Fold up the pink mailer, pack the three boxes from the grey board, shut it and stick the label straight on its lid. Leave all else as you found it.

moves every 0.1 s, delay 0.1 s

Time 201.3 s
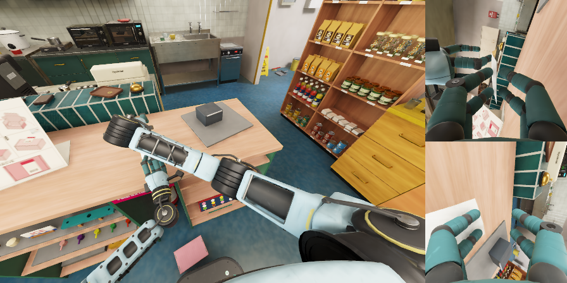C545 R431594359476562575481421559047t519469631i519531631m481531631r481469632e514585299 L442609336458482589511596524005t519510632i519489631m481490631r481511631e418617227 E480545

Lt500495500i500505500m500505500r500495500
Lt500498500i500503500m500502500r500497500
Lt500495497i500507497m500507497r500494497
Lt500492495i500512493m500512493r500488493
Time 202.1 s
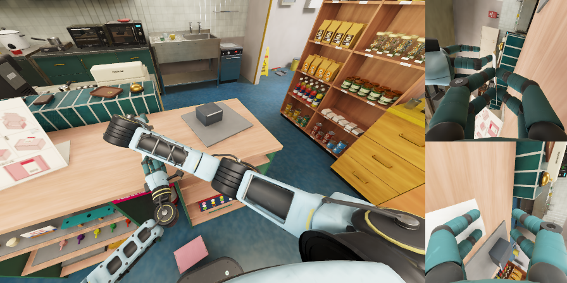C545 R431594359476562575481421559047t519469631i519531631m481531631r481469631e514585299 L442609336458482589511596524000t519505631i519493630m481495631r481506630e418617227 E480545

R501492498
R501489498
R501488498
R501488498
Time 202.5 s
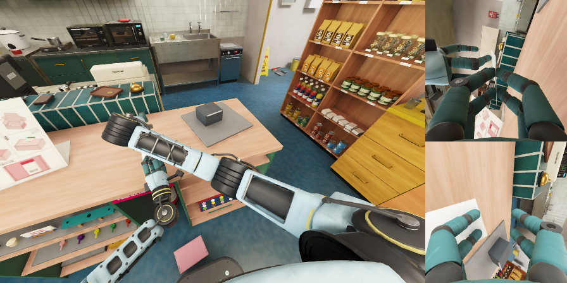C545 R431592358476562575481421559047t519469631i519531631m481531631r481468631e513584299 L442609336458482589511596524000t519505631i519493630m481495631r481506630e418617227 E480545

R501489498e500492505
R501491498
hold
hold
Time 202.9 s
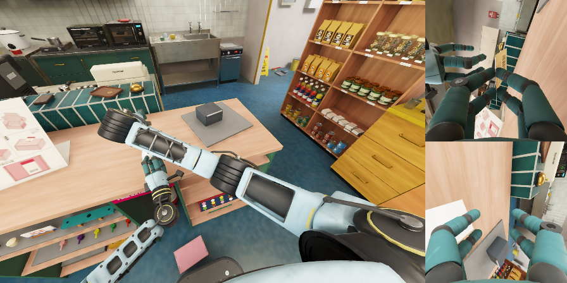C545 R431589358476562575481421559047t519469631i519531631m481531631r481468631e513582300 L442609336458482589511596524000t519505630i519493630m481495630r481506630e418617227 E480545

hold
hold
R501496499 L494500491
R501492499 L487500482
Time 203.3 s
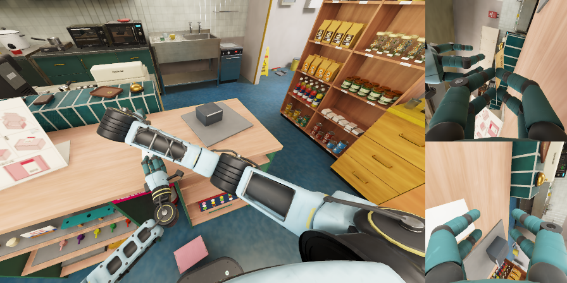C545 R431588358476562575481421559047t519469631i519531631m481531631r481468631e513582301 L442609336458482589511596524000t519505630i519493630m481495630r481506630e418616226 E480545

R501489499 L482499475
R501487498 L479499473
R502488495497500500500 L477499472
R504489491493500498500e498488504 L474499471500499500500
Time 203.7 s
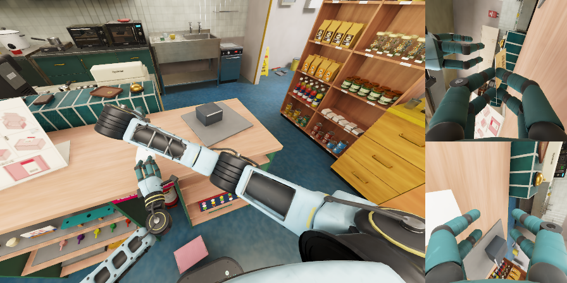C545 R431585358476562575481421559047t519469631i519531631m481531631r481468631e513581301 L437609329458483589511596524000t519505630i519493630m481495630r481506630e413615221 E480545

R507490485487499496500e498481508 L470499469500498500500
R509490479482499494500e498474510 L466499468500497501500
R510491475479499493500e498470510 L463499467501496501500
R512492472477499492500e499468510 L462499467501496501500
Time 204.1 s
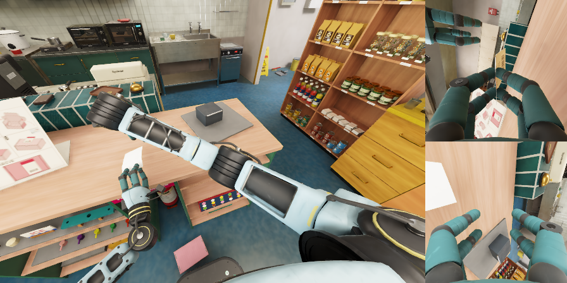C545 R432582354478571567478429567047t519469631i519531631m481531631r481468631e512576303 L427609320457483589511596524000t519505630i519493630m481495630r481506630e405611211 E480545

R519500467476499492500e504476512 L461499467501496500500
R527508462475499492500e513487514 L461499467500496500500
R533516456475499491500e520494516 L462499467500496500500
R537521453475499491500e524499517 L462499466500496500500
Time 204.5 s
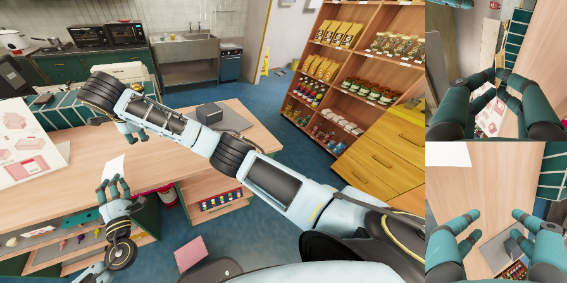C545 R437583344484587547472450582047t519469631i519531631m481531631r481468631e514569307 L415609310454483587510596524000t519505630i519493630m481495630r481506630e396602202 E480545

R538524451475499491500e526502516 L461499466501496500500
R539525451474499491500e527503515 L461499466501496500500
R539525451474499491500e527503514 L460499467501495500500
R538524453475499491500e527502513 L461499467
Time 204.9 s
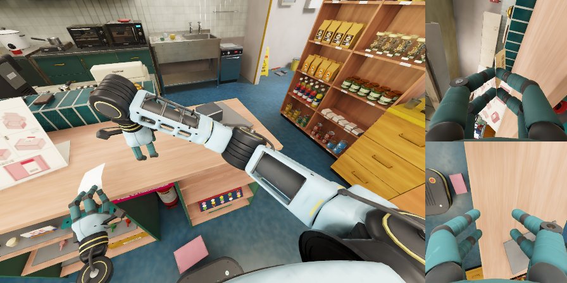C545 R448590328492597523468475591047t519468631i519531631m481531631r481468631e522569312 L402609299451483585509596525000t519505630i519493630m481495630r481506630e388589195 E480545

R528518465481500493500e520501509 L461499467500495500500
R517510480 L461499466500495500500
R508504491 L460499466
L460499466501496501500
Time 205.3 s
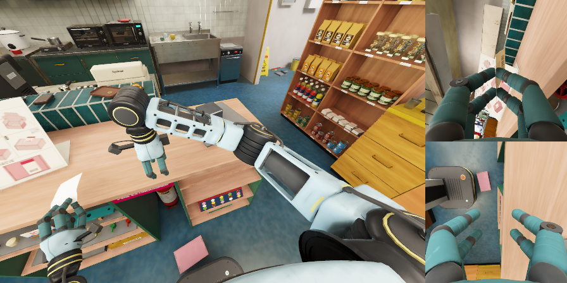C545 R457596316499600502466498594047t519468631i519531631m481531631r481468631e529569316 L389609288447483583509596525000t519505630i519493630m481495630r481506630e382574192 E480545

L460499466501495501500
L462498468
L473498476500496500500
L485498486
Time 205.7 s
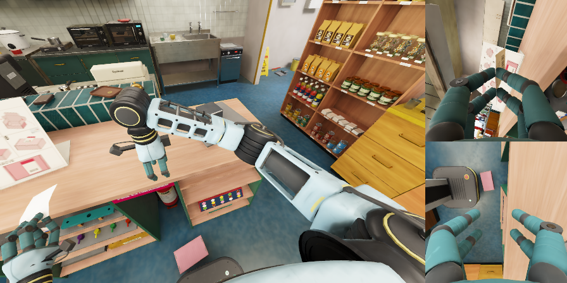C545 R458596315500600500466500594047t519468631i519531631m481531631r481468631e529569316 L377609278445483581507596526000t519505630i519493630m481495630r481506630e379560194 E480545

hold
hold
Lt500492496
hold
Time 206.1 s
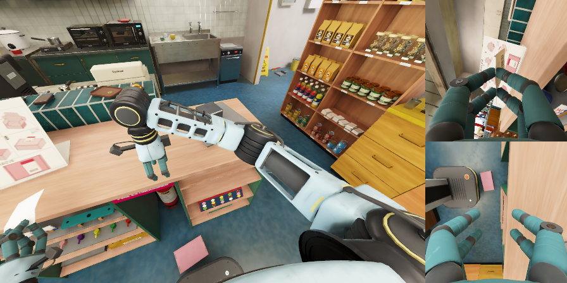C545 R458596315500600500466500594047t519469631i519531631m481531631r481468631e529569316 L373609274443483580507596526000t519505630i519493630m481495630r481506630e378556195 E480545

B499500501
B491502508
L501499499 B477506521
B462509534
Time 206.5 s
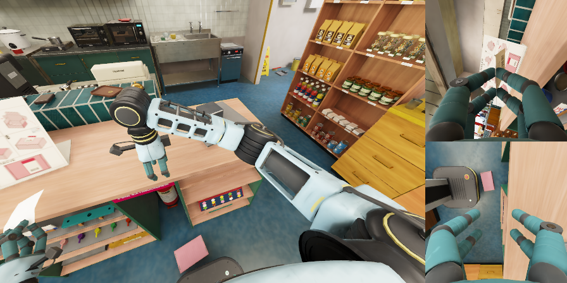C545 R458596315500600499466501594047t519469631i519531631m481531631r481468631e529569314 L373609274443483580507597525000t519505630i519493630m481495630r481506630e378556193 E480545

B453510541
B452510542
B458509537
L502500505 B471506526
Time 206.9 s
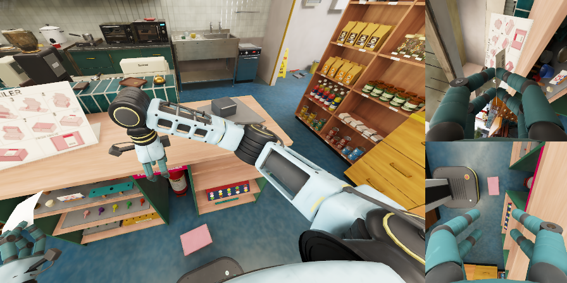C545 R458596315500600500466500594047t519468631i519531631m481531631r481468631e530570317 L373609274443483580507596526000t519505630i519493630m481495630r481506630e379556196 E480545

B487503511
hold
hold
hold
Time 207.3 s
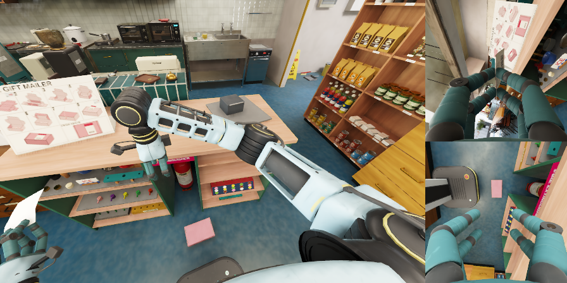C545 R458596316500600500466500594047t519469631i519531631m481531631r481468631e529569316 L373609275443483580507596525000t519505630i519493630m481495630r481506630e378556195 E480545

hold
hold
hold
hold
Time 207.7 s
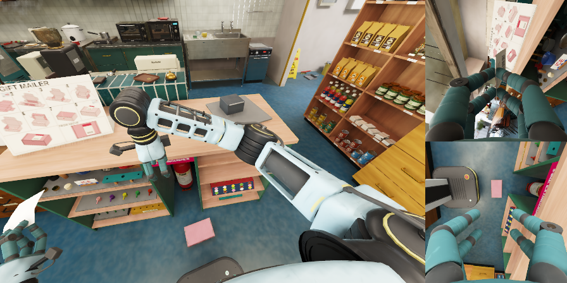C545 R458596315500600500466500594047t519468631i519531631m481531631r481468631e529569316 L373609274443483580507596526000t519505630i519493630m481495630r481506630e378556195 E480545

hold
hold
hold
hold
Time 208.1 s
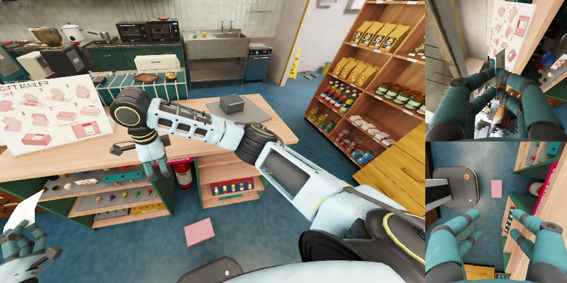C545 R458596315500600500466500594047t519468631i519531631m481531631r481468631e529569316 L372609274443483580507596526000t519505630i519493630m481495630r481506630e378556194 E480545

Rt500492502i500508502m500508502r500492502
Rt500473501i500529500m500529500r500471500
Rt500456493i500547492m500547492r500453492
Rt500452484i500548485m500548485r500452485
